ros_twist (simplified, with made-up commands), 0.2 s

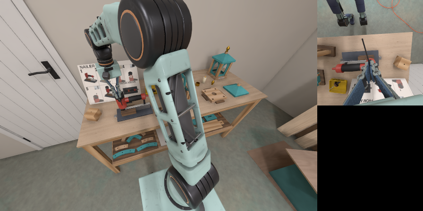R 510 198 224, 0 1 -100, -21 98 1, 3. Base. Camera -3 111 619, 66 -20 -72, -30 -96 0

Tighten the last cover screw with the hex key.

twist: {linear: {x: 0.003, y: 0.011, z: 0.000}, angular: {x: -0.01, y: 0.02, z: -2.20}}
gripper: {position: 0.000}
cmd_vel: {linear: {x: 0.000, y: 0.000}, angular: {z: 0.00}}
